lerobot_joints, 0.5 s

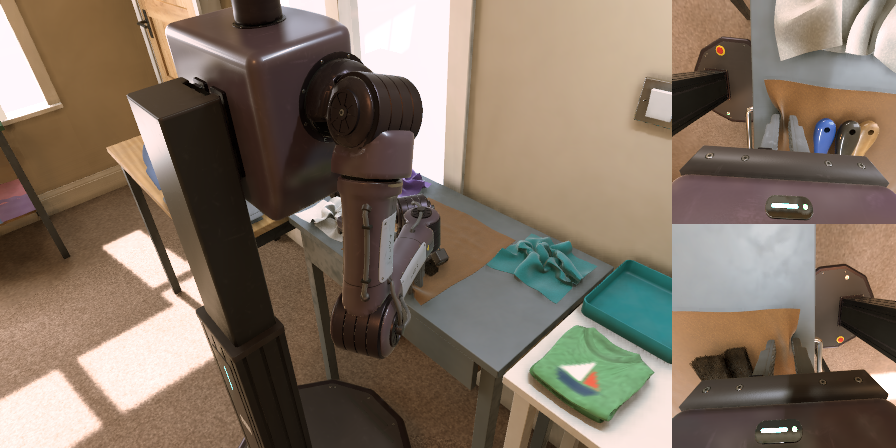R joints -21 13 -25 111 -32 -85 -30, 273 -94 813, 0 -1 -100, -100 1 0, 24. L joints -20 13 -25 110 -34 -85 -28, 273 84 813, 0 -1 -100, 100 0 0, 13. Torso joints 847. Base. Camera -316 -679 1613, 45 67 -59, 78 -62 -10
{"right_j1.pos": -21.0, "right_j2.pos": 13.4, "right_j3.pos": -24.5, "right_j4.pos": 110.8, "right_j5.pos": -31.6, "right_j6.pos": -85.5, "right_j7.pos": -30.3, "right_grip.pos": 22, "left_j1.pos": -20.2, "left_j2.pos": 12.7, "left_j3.pos": -25.1, "left_j4.pos": 110.1, "left_j5.pos": -33.8, "left_j6.pos": -85.3, "left_j7.pos": -28.4, "left_grip.pos": 12, "t1.pos": 847.2, "forward.pos": 0.0, "left.pos": 0.0, "turn_left.pos": 0.0}

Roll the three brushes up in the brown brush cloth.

{"right_j1.pos": -21.4, "right_j2.pos": 12.6, "right_j3.pos": -23.6, "right_j4.pos": 110.4, "right_j5.pos": -32.0, "right_j6.pos": -85.6, "right_j7.pos": -31.0, "right_grip.pos": 16, "left_j1.pos": -20.4, "left_j2.pos": 12.3, "left_j3.pos": -24.8, "left_j4.pos": 109.7, "left_j5.pos": -34.1, "left_j6.pos": -85.4, "left_j7.pos": -28.9, "left_grip.pos": 6, "t1.pos": 846.7, "forward.pos": 0.0, "left.pos": 0.0, "turn_left.pos": 0.0}
